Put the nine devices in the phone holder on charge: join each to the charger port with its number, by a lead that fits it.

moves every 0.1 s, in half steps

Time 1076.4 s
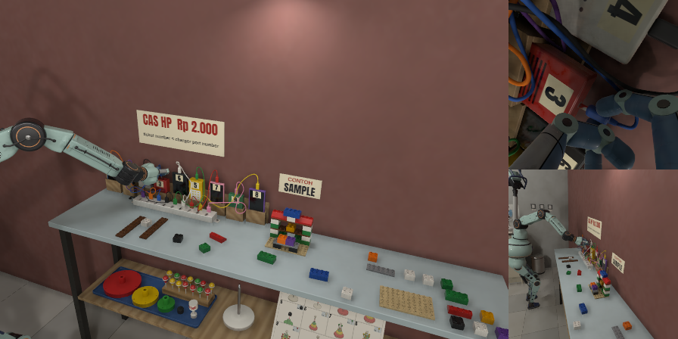C524 R398674632532541585521409536021t500527597i513505632m488507632e311600550

hold
hold
hold
R500504500
R500506498498500502500
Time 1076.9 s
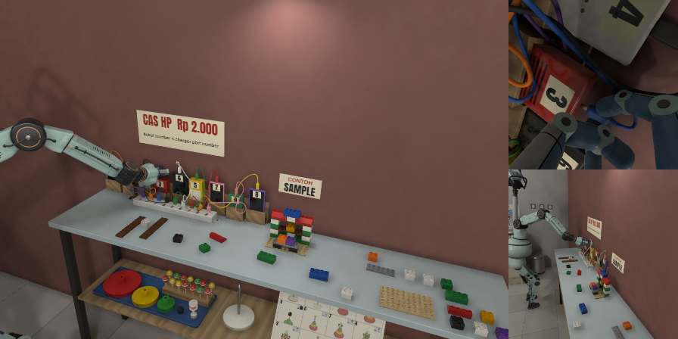C524 R398674632532541585521409536021t500527598i513505632m488507632e311600550

R500506498489500506500
R500502498478500510500
R500502498472500511500
R500500498470500511500
R500500498470500511500
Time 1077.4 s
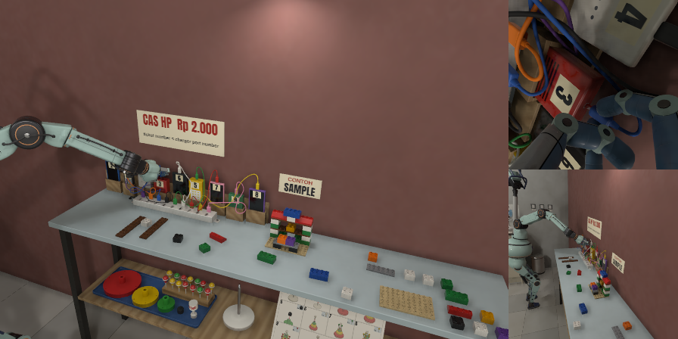C524 R398675631527561574528421555021t500527597i513505632m488508632e310599551

R500500498473500511500
R500500498482500507500
hold
hold
R502502500
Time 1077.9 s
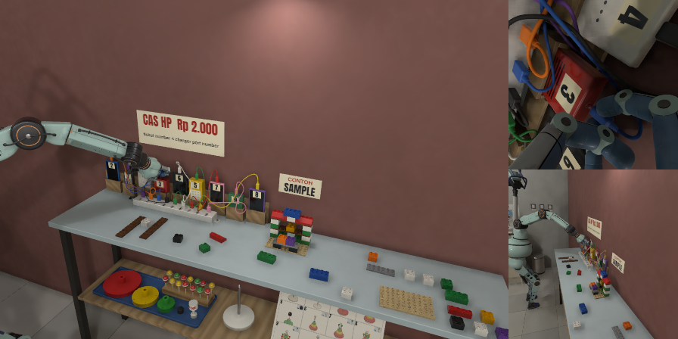C524 R398675630524570568531428562021t500527598i513505632m488508632e310600552

hold
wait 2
R500502498
R500504498
R500506498
R500506498
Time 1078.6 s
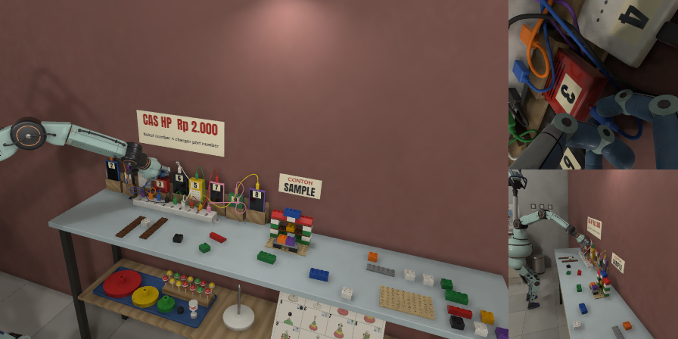C524 R398675630524570568531428562021t500527597i513505632m488508632e310600552

R500506500
hold
R502506500
hold
hold
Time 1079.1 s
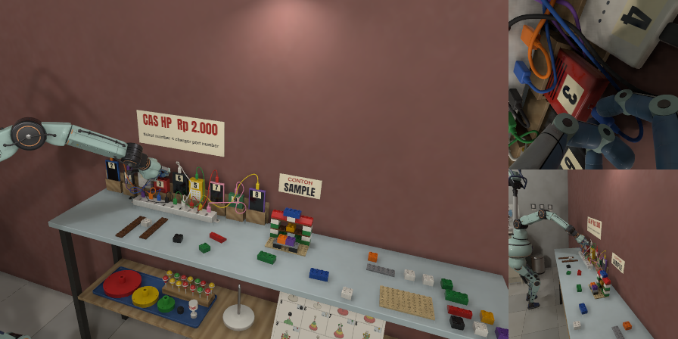C524 R398676630524570568531428562021t500527598i513505631m488508632e310600552

hold
hold
hold
hold
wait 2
R502504500
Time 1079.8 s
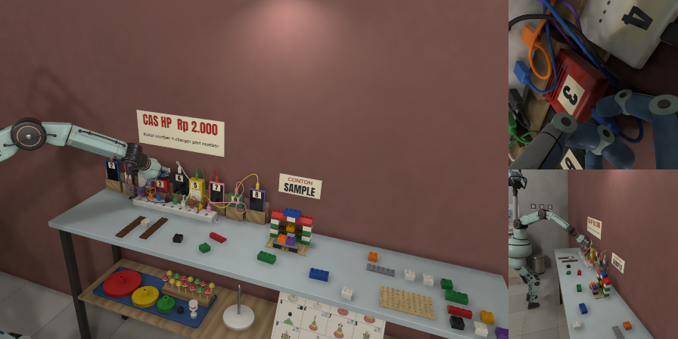C524 R398676630524570568531428562021t500527597i513505631m488508632e310600552

R502506500
hold
R500508498
R500508500
R500508502
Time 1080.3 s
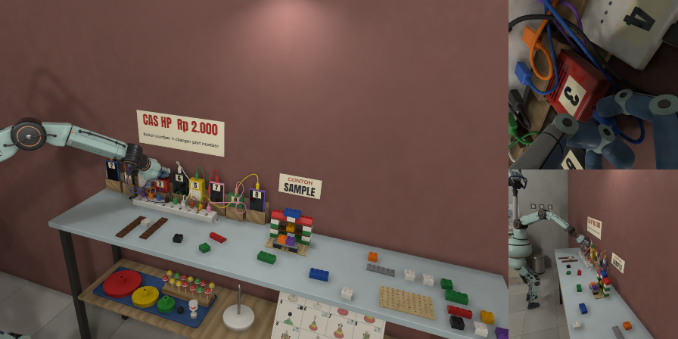C524 R398676630524569568531428562021t500527597i513505631m488508632e310601552

hold
R502506500
R502506500
hold
R500508498
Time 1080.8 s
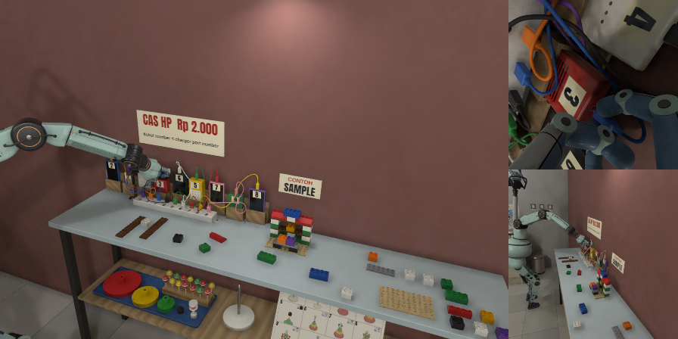C524 R398676630524569568531428562021t500527597i513505631m488508632e310601552

hold
R502506500
hold
hold
R500502500496500501500t500490513i498502501m500498501
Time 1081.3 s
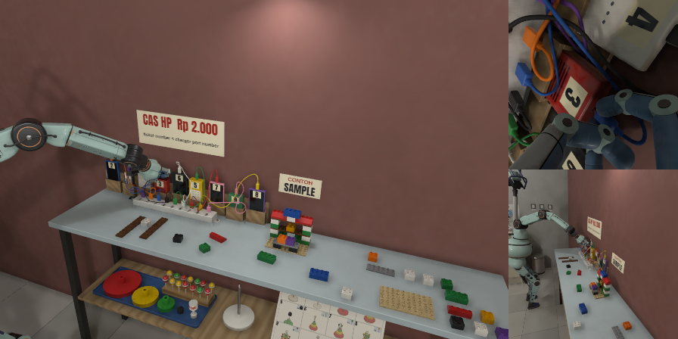C524 R398677630524570567531429563021t500527598i513505631m488508632e310601552

R500498500491500502500t500464531i503505501m496501501
R502488502491500502500t500460531i503506501m495501501
R503476505492498501500t500468521i504506501m495502500
R501468506494498499500t500481509m498501500
R501470504494498497500i501500500
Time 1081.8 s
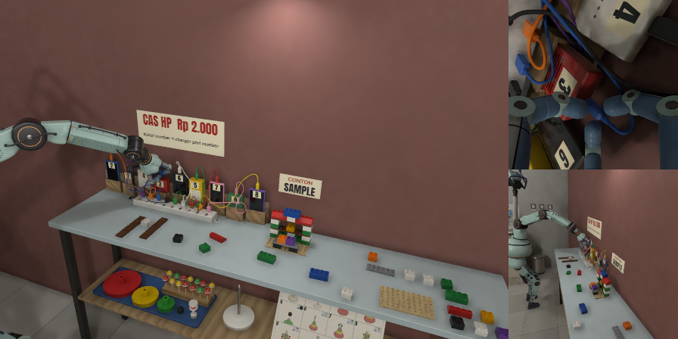C524 R398672631523574563531433568021t500484632i517511633m483509633e310601553

R501476506492496497500t500496501i500499500m501500500
R501480506492496497500t500499500i499498500
R501490504494498499500
R500496502
hold
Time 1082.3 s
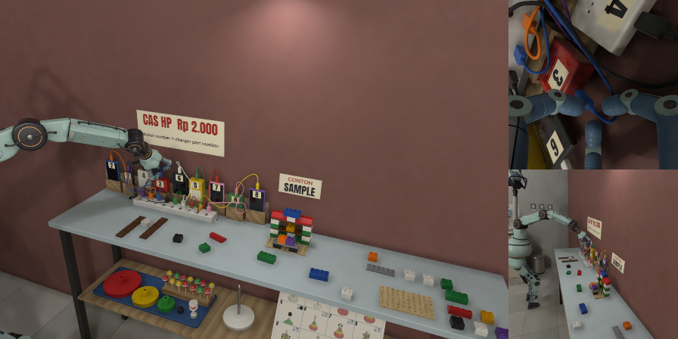C524 R399668632523577559528436572021t500481632i516509633m484509633e309601554

hold
hold
R503500505t500505500i495497500m504497500
R504502509
R503502507m504497500
Rt500501499i497499498m503499498
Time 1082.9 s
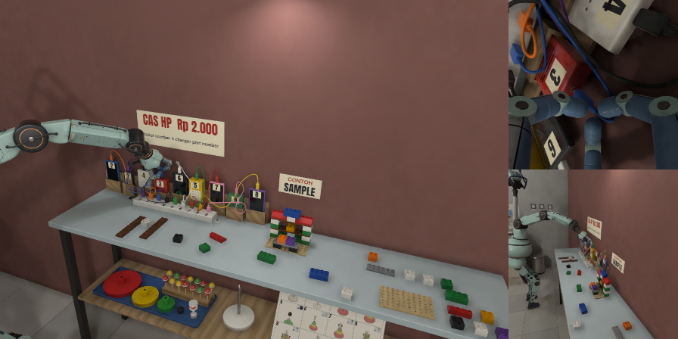C524 R399669633523577559528436572012t500485633i512507633m487507633e310603555

R500502498t500502498i496498497m504498497
R498504498t500504498i496498497m504498497
R497506495t500503499
R497506495
Rt500502500i497498499m502499500
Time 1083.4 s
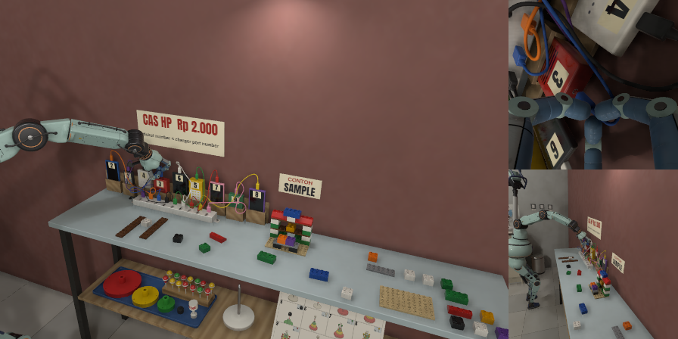C524 R399669632523577560528436572006t500488631i509506631m491505630e309602554

Ri496498498m503498498
Rt500502499i496497497m504498498
R500502500t500503499i494496497m505497497
Rt500504498i494496496m506496496
Ri493495495
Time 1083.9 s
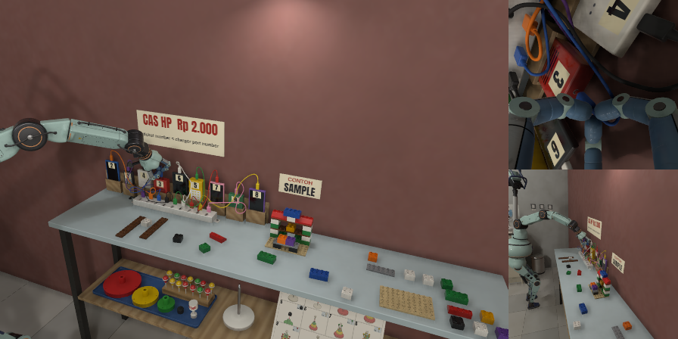C524 R399669632523577560528436572004t500490630i508506631m491505631e309602554

Rt500504498i492495494m508495495
Rt500504498i491495494m509495494
Rt500503499i491495494
Rt500504498i490495493m510495493
Ri489494492m511495492
Rt500505498i488494492m512494492
Rt500505497i487494491m513494491
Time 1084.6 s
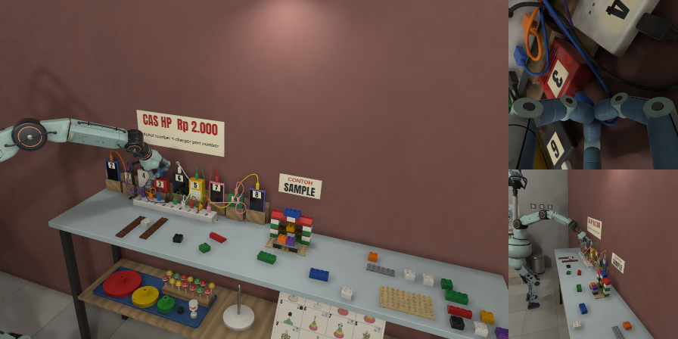C524 R399669632523577560528436571001t500493629i508504631m491504631e309602554

Rt500506497i487493490m513494490
Rt500507496i486492489m514493489
R500506500i485492488m515493488
R500510498t500508495i484492487m516492487
R500512498
R500514498t500508494i483490486m517491486
Rt500509494i482490485m518490485
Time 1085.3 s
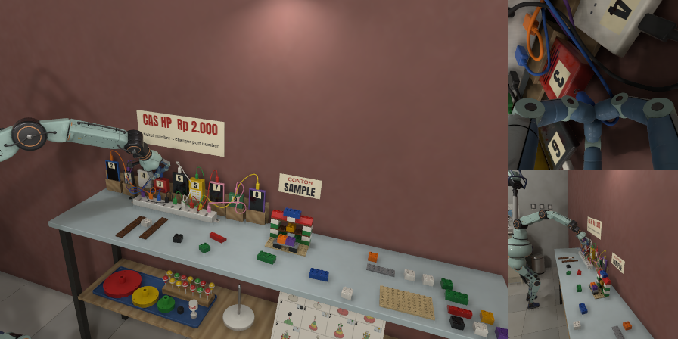C524 R399669631524577560528436571001t500494629i508505632m491505632e309601554

R498516500
Rt500510493i481489483m519489484
R500518502t500510492i480488482m520489482
hold
R502518502t500511492i479487481m521488481
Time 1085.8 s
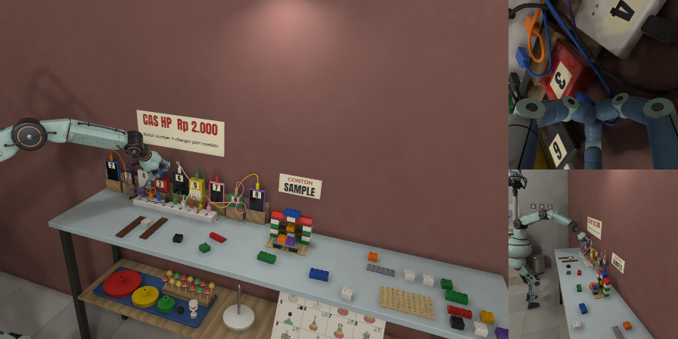C524 R398670631524577560528436571001t500495630i508505632m491505632e309601554

hold
Rt500512490i478487479m522487479
hold
Rt500513490i477486478m523487478
Rt500513489i476486477m524486477
R498516502
R498516500t500514488i476485475m524486475
hold
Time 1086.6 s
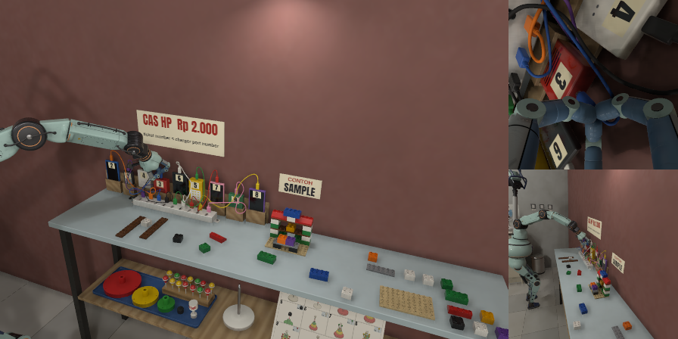C524 R398670631524577560528436571000t500495630i508506632m492505632e309601554

R500516498
R502516500
hold
R501516504
hold
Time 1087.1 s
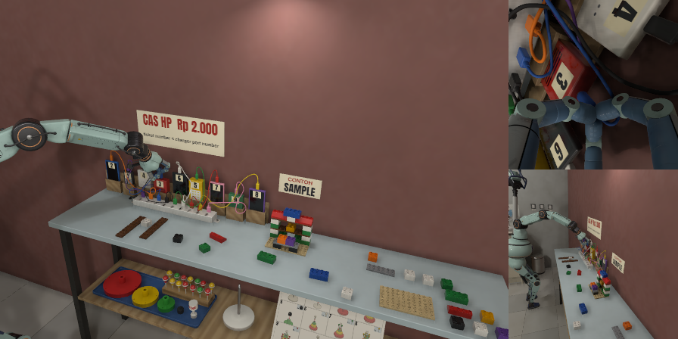C524 R399671631524576560528436571000t500495629i508506632m492505632e309602554

R500518502
hold
hold
hold
R498518502
R498520502
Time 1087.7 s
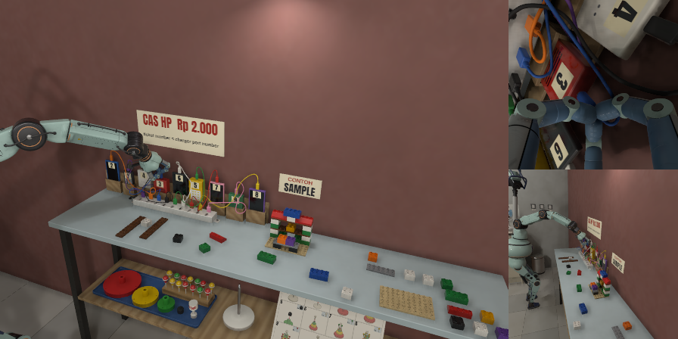C524 R398671631524576560528435571000t500495629i508506632m491505632e309601554

R498520500
R500520500
hold
R502520502
R501520504
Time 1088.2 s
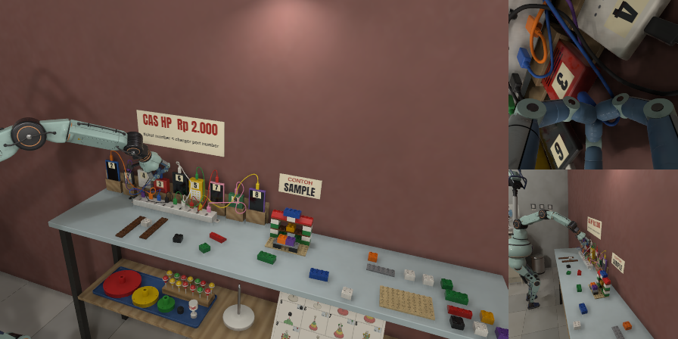C524 R398671631524576560528435571000t500496629i508506632m491506632e309601554

hold
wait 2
R502516502
R502510502
R502506502
R500502502
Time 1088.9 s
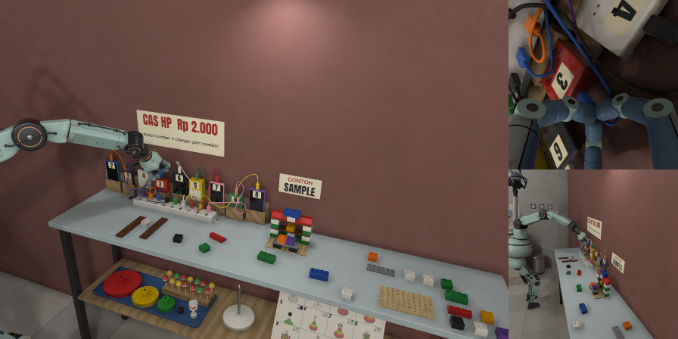C524 R399670631523577560528436571000t500495630i508506632m492505632e309602554

R500502502
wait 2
R500502500t500514488i476485475m524486475
Rt500508493i482489483m518489483
Rt500495499i496497494m504498494
Rt500487502i507504499m493504499
Rt500486503i510506500m491506500
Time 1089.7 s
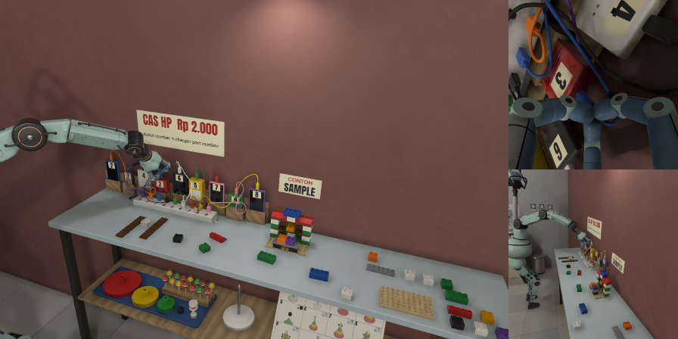C524 R399670631523577560528436572003t500491629i509504630m491504631e309602554

Rt500488504i511507502m490507502
Rt500495502i506503502m495503502
Rt500499500i502501501
Ri499500501
hold
Rm501500500
R500498498
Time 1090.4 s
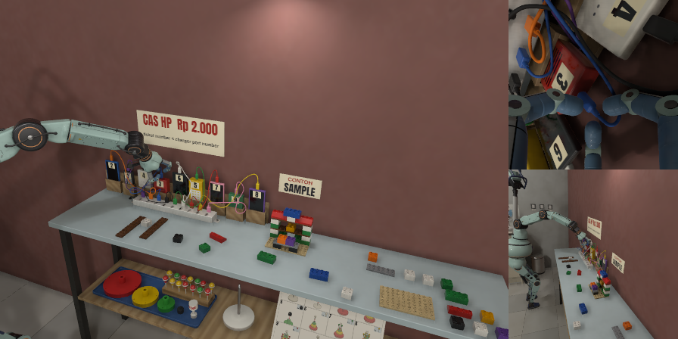C524 R399671631523577560528436572023t500480632i516510633m483510633e309602554

R499494496
R494490489
R491488480
R489486473
R489486470
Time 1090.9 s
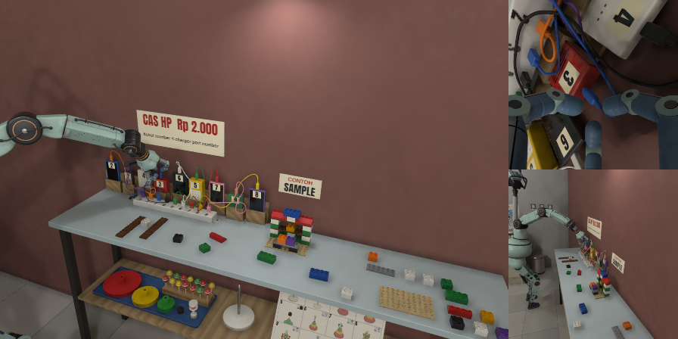C524 R397667627523577560528436571023t500480632i516510633m483510633e307596552

R493492480
hold
R500502500
hold
R499498496t500494501i506503500m495503500
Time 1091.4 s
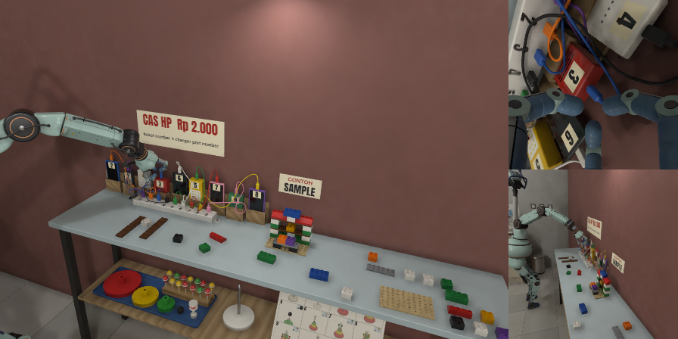C524 R396667625523577560528436572023t500480632i517510633m483510633e307593551

R492490478502496498500t500486503i513507502m487507502
R482482454504494499500
R469478425506488499500
R461478405511484498500t500497500
R455480394513480496500
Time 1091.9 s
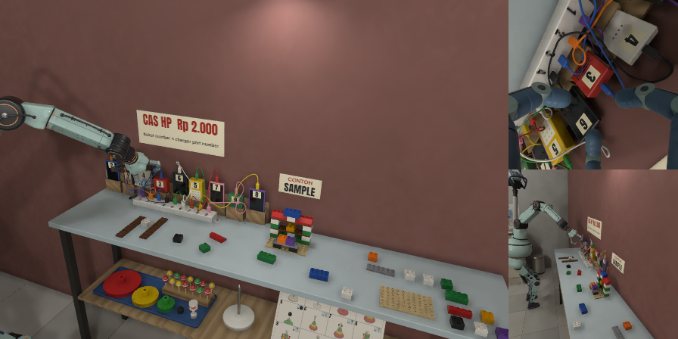C524 R389662607519572567520431569051t500466635i529517635m471517635e303580543

R450484387513476496500
R451488391513478498500
R459490405510482500500
R466494420506486499500
R474498442504490501500
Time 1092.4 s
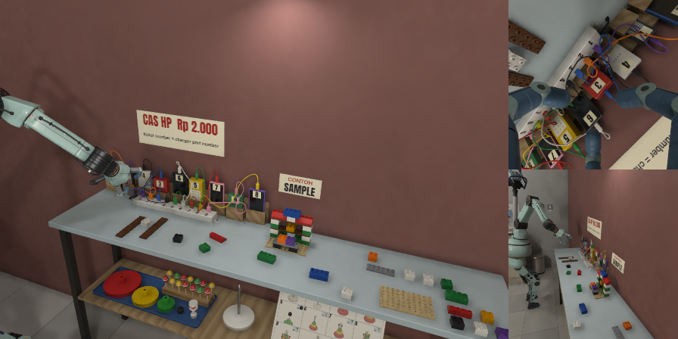C524 R377659582510565576508424564052t500466635i529517635m471517635e299570529

R485498469
R496500491
hold
hold
hold
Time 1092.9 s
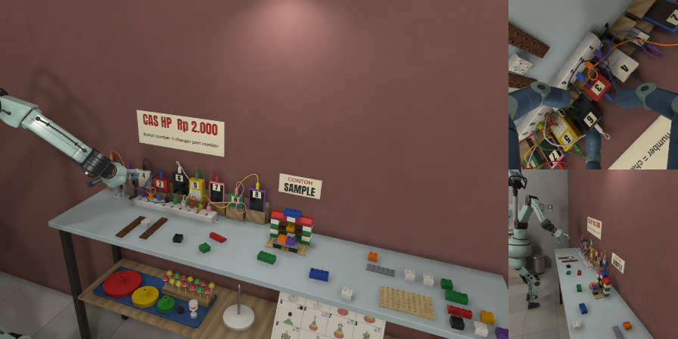C524 R376658580508565576507424564052t500466635i529517635m471517635e299569527

hold
hold
hold
hold
hold
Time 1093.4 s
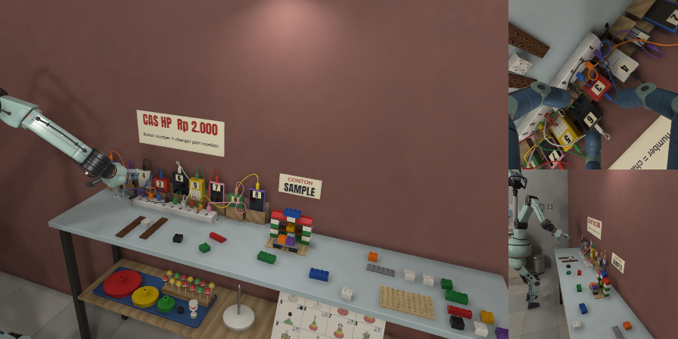C524 R376658580508565576507424564052t500466635i529517635m471517635e299569527

done
